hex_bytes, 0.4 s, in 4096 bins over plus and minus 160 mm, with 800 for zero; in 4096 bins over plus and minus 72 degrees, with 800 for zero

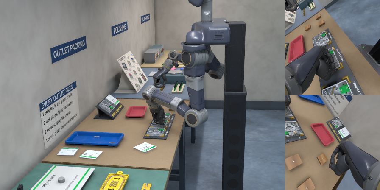R 89 630 2310, 0 100 0, -95 0 -31, 0, tips 17 39 106, 19 51 107, 6 43 69, -10 41 61, -21 40 55. L 83 743 1920, 14 98 -17, -20 -14 -97, 0, tips 18 -37 107, 20 -53 108, 6 -45 65, -10 -42 57, -22 -41 52. Base. Camera 756, -1 28 96, 100 4 0

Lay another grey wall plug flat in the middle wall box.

800800800800800800FFF800800800800800800800800800800800800800800800800800800800800800F807FF84E80B7FE79C81480080780D800800800800800800800800800
